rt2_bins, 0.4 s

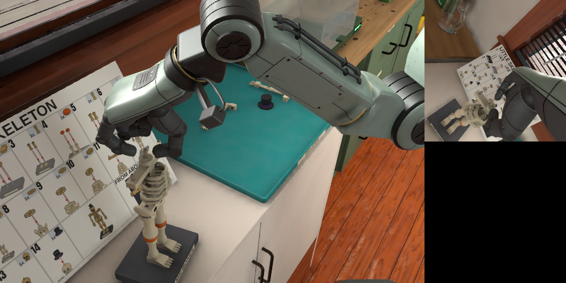R 504 332 265, 10 -15 -98, 91 41 2, 13, tips 22 33 129, 24 76 131, 8 54 75, -13 51 68. Camera 165 718 694, 38 -68 -63, -87 -49 0

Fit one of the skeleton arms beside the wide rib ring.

0 127 129 136 128 128 128 215 128 128 128 128 130 128 128 128 136 128 126 136
